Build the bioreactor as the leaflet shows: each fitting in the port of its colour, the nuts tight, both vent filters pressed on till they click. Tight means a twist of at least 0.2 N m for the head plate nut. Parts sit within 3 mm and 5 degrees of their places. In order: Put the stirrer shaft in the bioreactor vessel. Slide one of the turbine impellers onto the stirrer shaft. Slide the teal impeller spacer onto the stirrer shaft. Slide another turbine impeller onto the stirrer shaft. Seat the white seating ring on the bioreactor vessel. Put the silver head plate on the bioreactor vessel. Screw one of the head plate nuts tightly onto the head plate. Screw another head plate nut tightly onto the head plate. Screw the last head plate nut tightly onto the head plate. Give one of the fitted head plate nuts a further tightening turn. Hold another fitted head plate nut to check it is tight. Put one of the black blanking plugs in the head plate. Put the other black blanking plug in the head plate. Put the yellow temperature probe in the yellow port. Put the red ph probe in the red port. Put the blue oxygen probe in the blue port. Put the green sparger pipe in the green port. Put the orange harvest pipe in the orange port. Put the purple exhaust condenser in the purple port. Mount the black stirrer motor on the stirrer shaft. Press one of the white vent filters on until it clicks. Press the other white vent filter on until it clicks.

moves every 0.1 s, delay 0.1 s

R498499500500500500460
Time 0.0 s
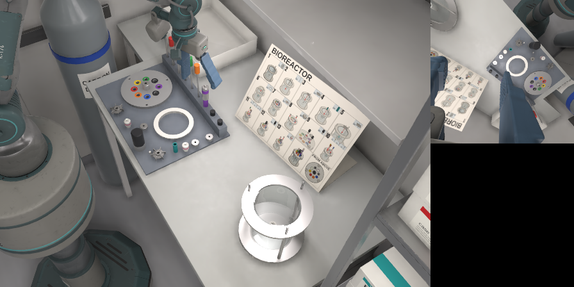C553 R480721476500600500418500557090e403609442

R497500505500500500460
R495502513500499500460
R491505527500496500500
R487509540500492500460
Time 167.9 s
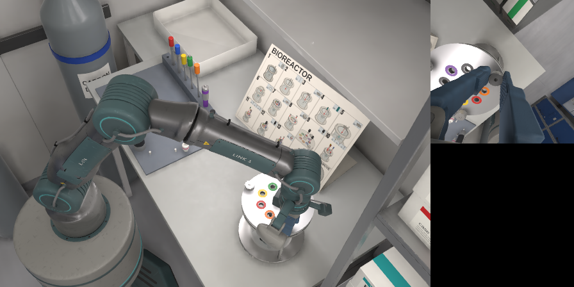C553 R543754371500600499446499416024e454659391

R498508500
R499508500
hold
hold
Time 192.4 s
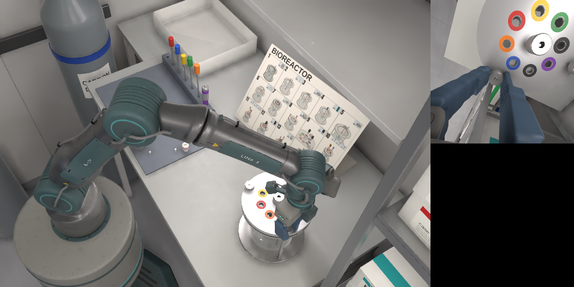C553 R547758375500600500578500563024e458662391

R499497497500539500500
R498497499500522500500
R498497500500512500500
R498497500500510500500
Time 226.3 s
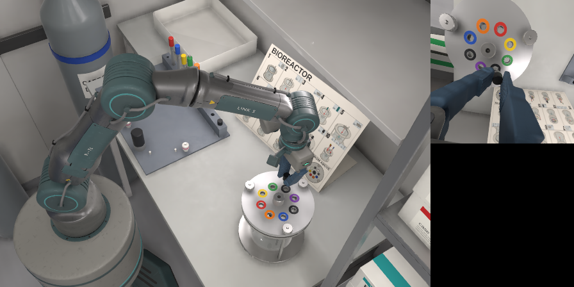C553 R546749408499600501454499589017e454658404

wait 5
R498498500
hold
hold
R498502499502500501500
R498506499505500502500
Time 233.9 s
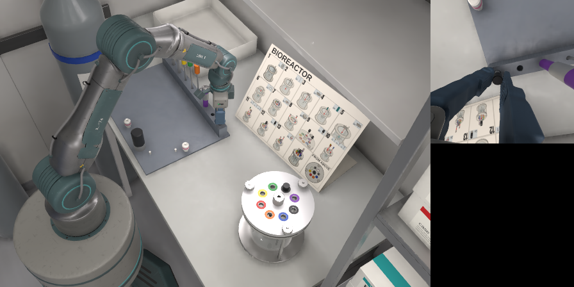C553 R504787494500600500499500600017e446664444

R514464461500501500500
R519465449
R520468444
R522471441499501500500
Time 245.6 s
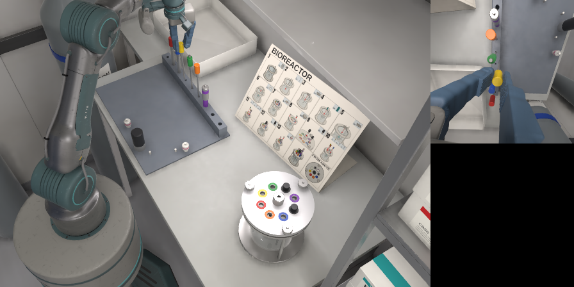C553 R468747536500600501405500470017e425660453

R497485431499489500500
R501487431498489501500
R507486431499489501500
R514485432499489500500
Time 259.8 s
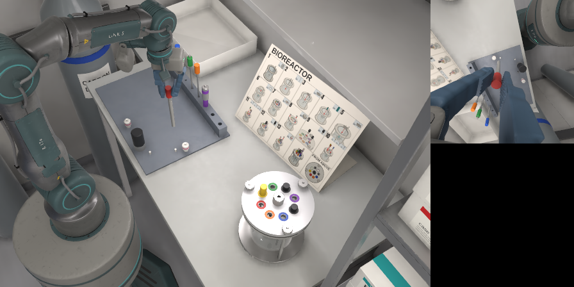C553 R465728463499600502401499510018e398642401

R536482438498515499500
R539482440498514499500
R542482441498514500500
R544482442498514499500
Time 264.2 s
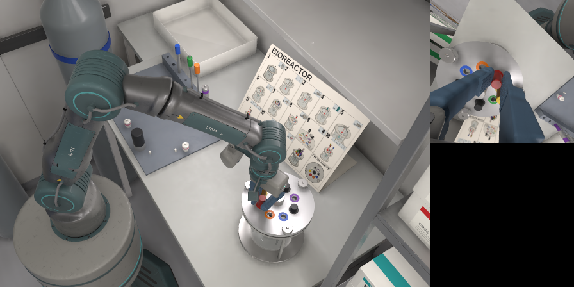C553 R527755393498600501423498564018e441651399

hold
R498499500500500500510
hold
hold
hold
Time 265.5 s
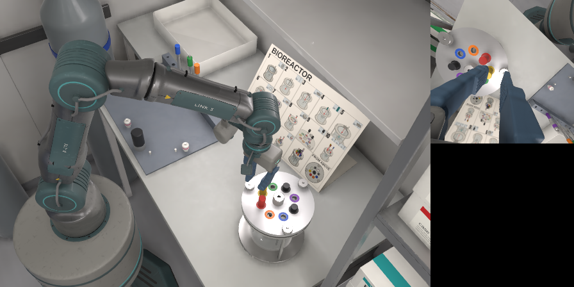C553 R522743406498600501423498564028e433648402

R471499566
R472501566
R472502567501499500500
R472501567
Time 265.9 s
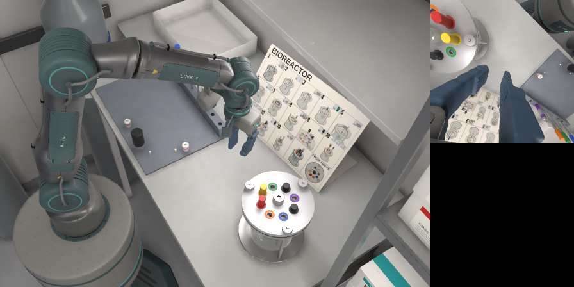C553 R511743433499600500423499564028e426646409

R472498567
R473496567501499500500
R473495567
R473494567
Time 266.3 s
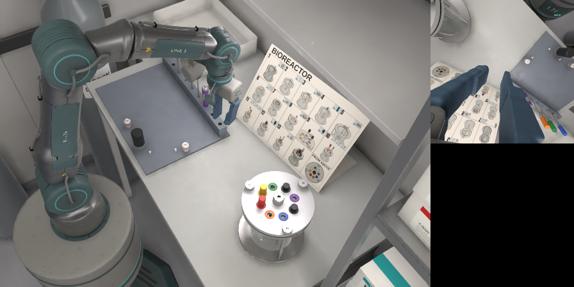C553 R501742460499600499422500562028e423646415

R473492567
R473490567501499500500
R473492568
R473496568
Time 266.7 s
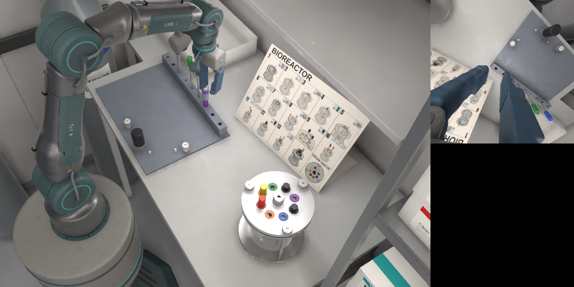C553 R490739487499600499421500562028e424648424

R473502567
R473506567501499500500
R473511566
R474515566
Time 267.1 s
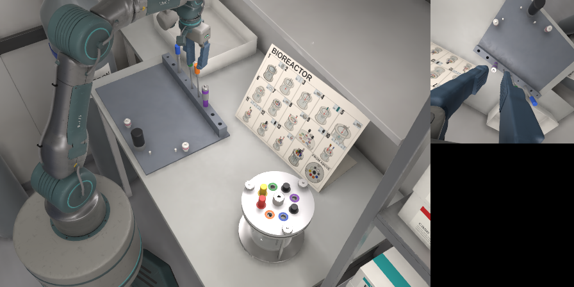C553 R480740514500600499421500561028e426652438

R474518565
R475520564
R476522561502499499500
R478523557
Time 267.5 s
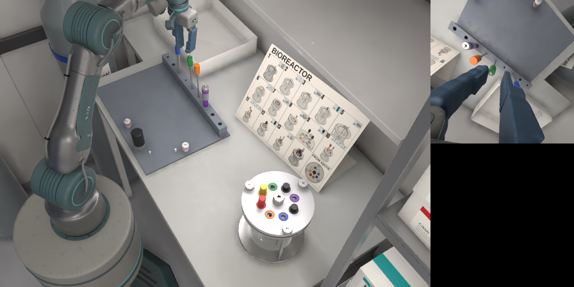C553 R470748541500600499421500561028e427662456

R481520546
R487515533
R493508518
R498503507
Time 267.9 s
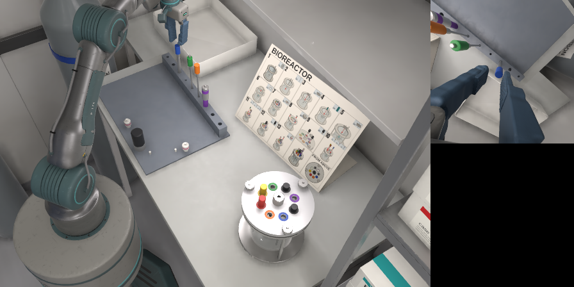C553 R463755558500600499420501560028e427674470

hold
hold
hold
hold
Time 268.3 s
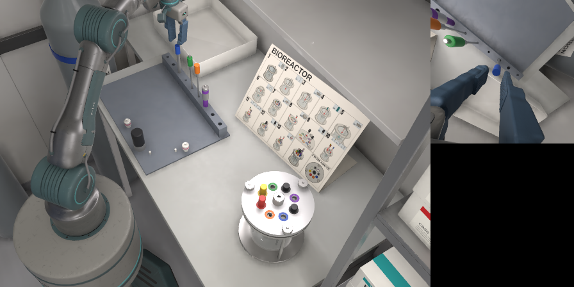C553 R463756559500600500420500560028e427675472

R501499498
hold
R501499498
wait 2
R501504498
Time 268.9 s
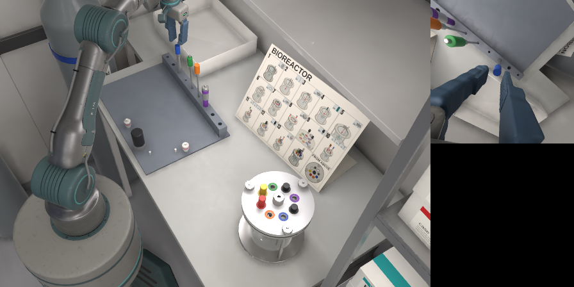C553 R463756559500600500420500560028e427675472

R501511498
R501518498
R500521498
R500517498500500500500
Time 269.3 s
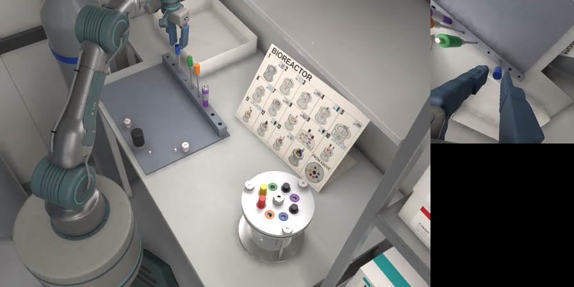C553 R463761559500600500420500560028e427676472

R499512498
R500505499
hold
hold
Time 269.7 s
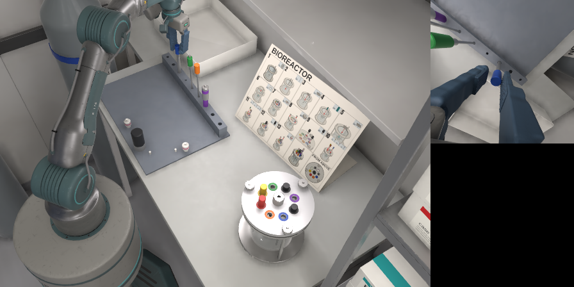C553 R463766559500600500420500560028e428677473

hold
R500498498500500500481
hold
hold
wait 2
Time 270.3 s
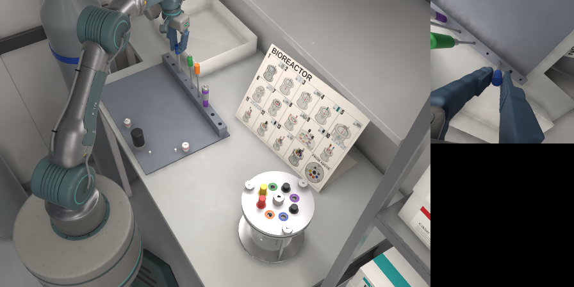C553 R463766559500600500420500560018e428677473

hold
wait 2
R500489499
R500480499
R500471499500500500500
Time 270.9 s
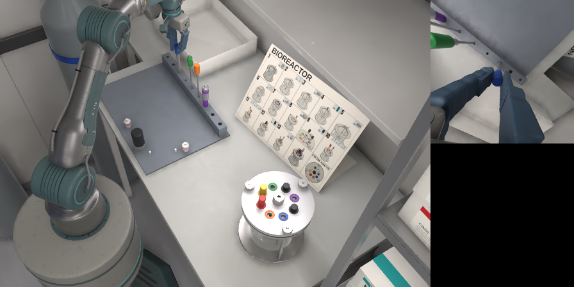C553 R463765559500600500420500560018e428677473

R500470498
R500474497
R501480493
R503485481
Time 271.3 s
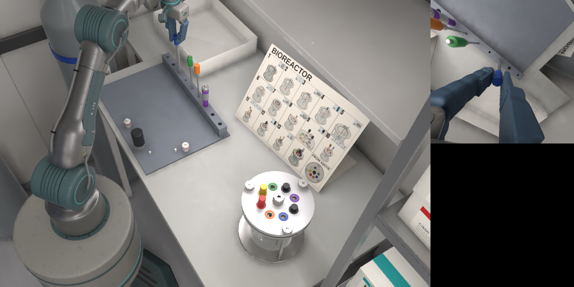C553 R463755558500600500420500560018e427675471

R505485468
R508484451
R510483439
R511483432
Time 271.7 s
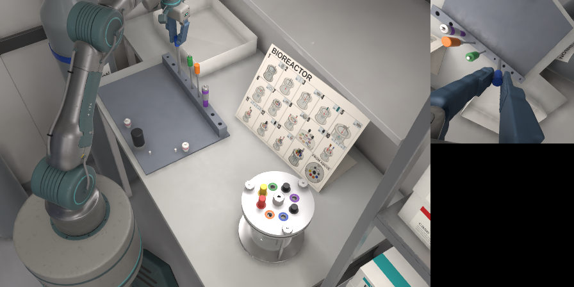C553 R465749547500600500420500560018e426666462

R511483431499501500500
R512484431
R512484431
R512484431
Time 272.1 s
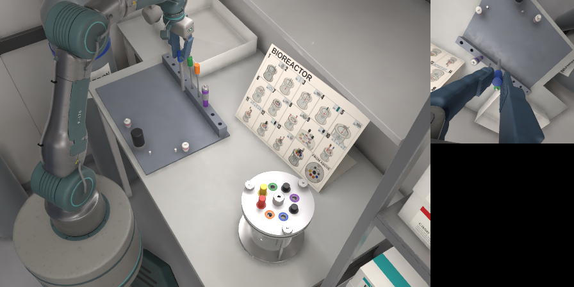C553 R469743520500600501421500561018e422653441

R513483432499501500500
R515482433
R517480433
R520479434
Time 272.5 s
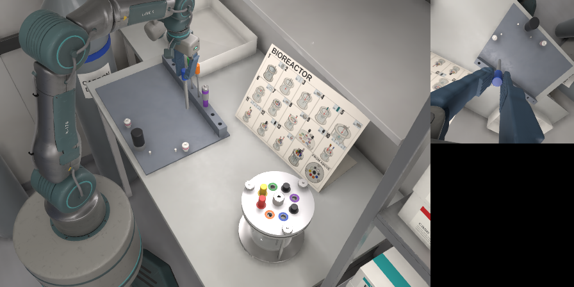C553 R475737493500600501421499561018e416646422

R521477435498501500500
R524476437
R525475439
R528474440499501500500
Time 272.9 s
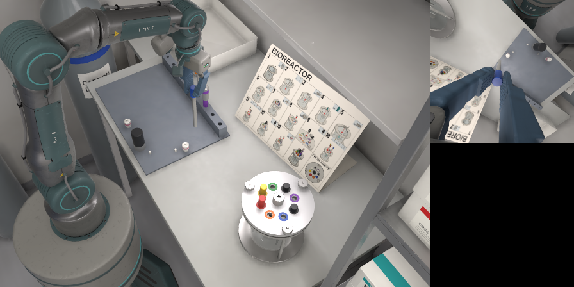C553 R483728467500600501422499562018e410643410

R530472442
R532470443
R533469445
R535469446498501500500
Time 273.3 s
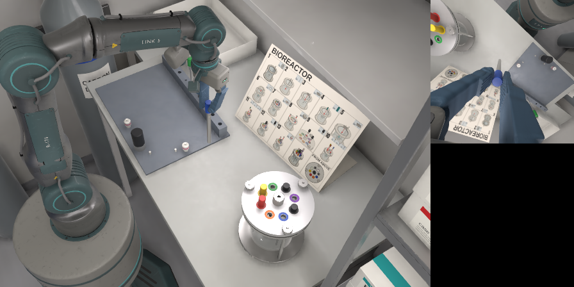C553 R494718444500600501422499563018e408643406

R538469447
R540472447
R541476447
R542483446499501499500
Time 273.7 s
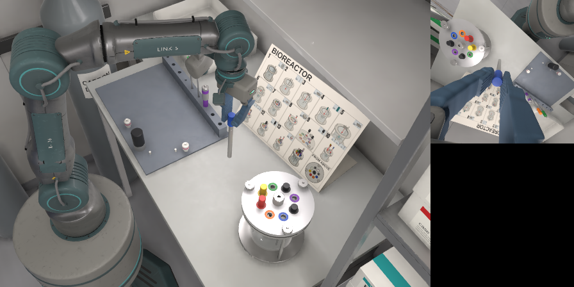C553 R509706422499600501422499563018e416644405

R544490446
R545502447
R544513450
R540524457
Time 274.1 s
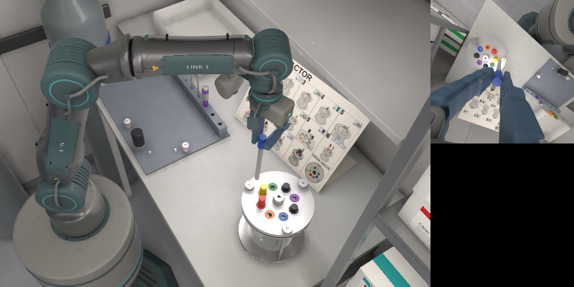C553 R526702401499600501423499564018e432648402

R534529465499501499500
R524527477
R515520486
R507509494
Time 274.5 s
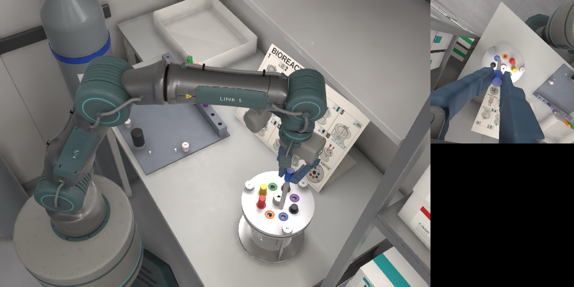C553 R540713386499600500423499564017e446654397

R502503498
hold
hold
hold
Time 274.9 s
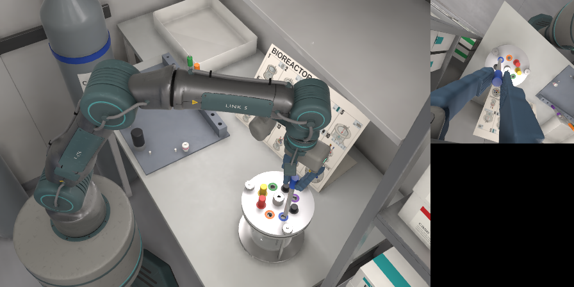C553 R542716385500600500423500564018e448655396

hold
R498498500
R496498500
hold
R497498500
hold
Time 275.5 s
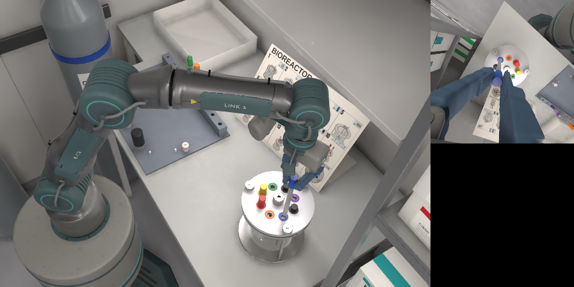C553 R542716385500600500423500564018e447654396

hold
R498505500501500501500
R497512500
R497515499
R498512500
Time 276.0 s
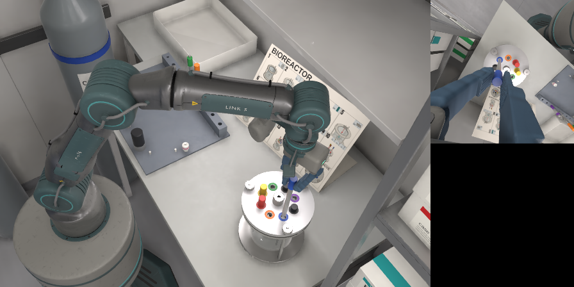C553 R542719385499600500423499564018e448655396

R498513500
R498518500
R499527500501500500500
R499533500
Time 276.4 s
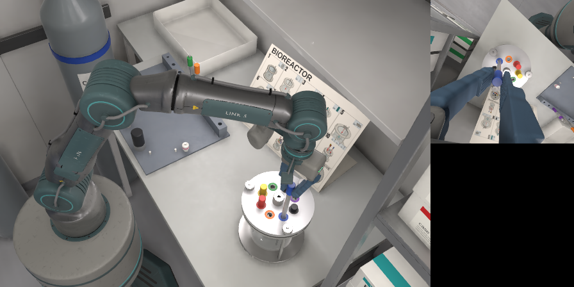C553 R542725385499600500423499564017e448655396

R498537500
R498537500
R498535500
R498531500
